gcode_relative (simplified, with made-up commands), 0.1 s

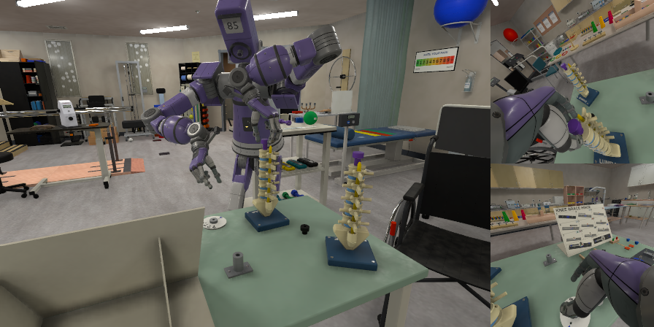R 468 18 152, 5 57 -82, 100 -9 0, 28, tips 15 17 125, 15 76 125, 6 43 74, -10 40 66. L 406 186 303, 1 0 -100, -25 -97 0, 33, tips 15 -23 124, 24 -71 125, 6 -71 125, -10 -40 66. Base. Camera 1248 425 473, -90 -33 -28, -34 94 -2

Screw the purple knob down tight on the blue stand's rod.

T1 G91 G1 X0.0 Y0.0 Z0.0 A0.0 B0.0 C0.0 S28.6
T2 G91 G1 X0.0 Y0.0 Z0.0 A0.0 B0.0 C0.0 S33.4
